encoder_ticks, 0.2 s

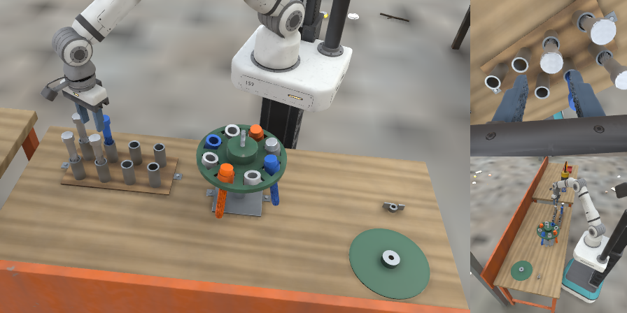R joints 28 44 78 0 58 -19, 621 -304 229, 0 1 -100, -16 -99 -1, 45. Torso joints 523. Base. Camera 1255 348 992, -65 -25 -72, -41 91 4
2372,2546,2936,2050,2713,1828,45,523,0,0,2048

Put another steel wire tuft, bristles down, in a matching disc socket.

2375,2549,2929,2049,2714,1825,45,523,0,0,2048
